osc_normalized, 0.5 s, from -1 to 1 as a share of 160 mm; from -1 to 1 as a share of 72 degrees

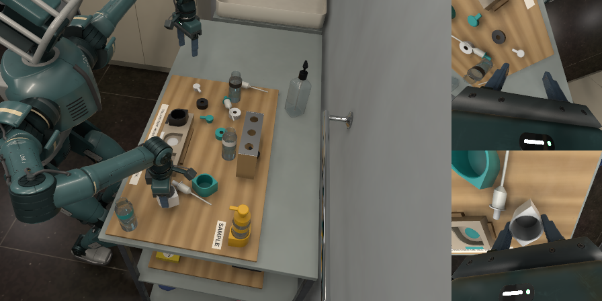R 429 -208 65, 1 1 -100, 21 -98 -1, 57. L 370 332 205, 0 0 -100, -76 65 0, 70. Base. Camera 681 -761 1004, -9 63 -78, 98 18 3

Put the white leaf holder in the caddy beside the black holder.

[-0.116, 0.572, 0.236, -0.003, -0.003, 0.293, 0.13, 0.000, 0.000, 0.000, 0.000, 0.000, 0.000, -0.28, 0.000, 0.000, 0.000]
